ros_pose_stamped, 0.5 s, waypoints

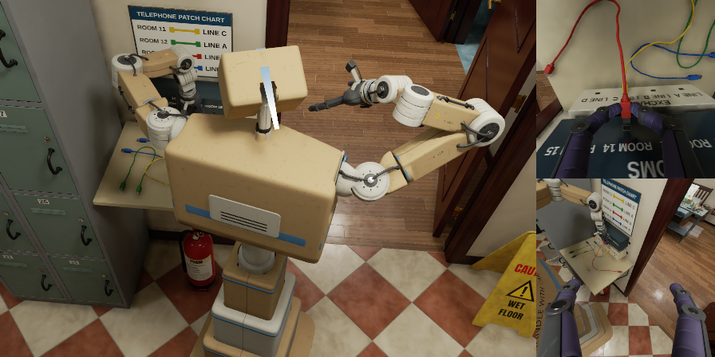R 248 -125 587, 48 64 -60, 84 -53 12, 126, tips 0 -74 146, 0 74 147. L 437 422 186, 19 6 -98, -24 97 1, 9, tips 0 14 146, 0 -12 146. Base. Camera -798 -248 1383, 64 18 -74, 32 -95 4
right_pose: {position: {x: 0.2484, y: -0.1253, z: 0.5869}, orientation: {x: -0.771, y: -0.456, z: -0.412, w: 0.169}}
right_gripper: {position: 0.1261}
right_thumb: {thumb_x: 0.0000, thumb_y: -0.0744, thumb_z: 0.1461}
right_index: {index_x: 0.0000, index_y: 0.0736, index_z: 0.1467}
left_pose: {position: {x: 0.4374, y: 0.4225, z: 0.1864}, orientation: {x: -0.120, y: 0.988, z: 0.019, w: 0.099}}
left_gripper: {position: 0.0094}
left_thumb: {thumb_x: 0.0000, thumb_y: 0.0136, thumb_z: 0.1457}
left_index: {index_x: 0.0000, index_y: -0.0124, index_z: 0.1460}
base: {forward: 0.0000, left: 0.0000, turn_left: 0.000}

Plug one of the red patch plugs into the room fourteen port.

right_pose: {position: {x: 0.2483, y: -0.1250, z: 0.5869}, orientation: {x: -0.771, y: -0.456, z: -0.412, w: 0.169}}
left_pose: {position: {x: 0.4492, y: 0.4257, z: 0.1862}, orientation: {x: -0.120, y: 0.988, z: 0.019, w: 0.094}}
left_gripper: {position: 0.0000}
left_thumb: {thumb_x: 0.0000, thumb_y: 0.0009, thumb_z: 0.1411}
left_index: {index_x: 0.0000, index_y: 0.0047, index_z: 0.1380}
